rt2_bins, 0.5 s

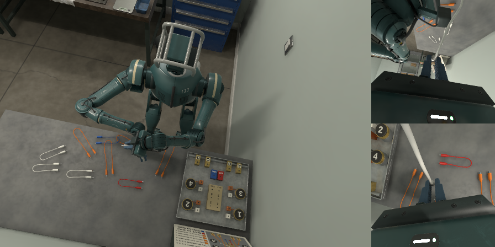R 459 -106 938, 48 19 -86, 37 -93 0, 11. L 467 -169 1168, -3 -71 -70, 100 -4 0, 11. Base. Camera 787 18 2203, -42 6 -91, -12 99 12

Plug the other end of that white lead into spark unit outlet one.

0 129 120 132 128 128 132 255 131 152 124 146 126 100 255 128 128 128
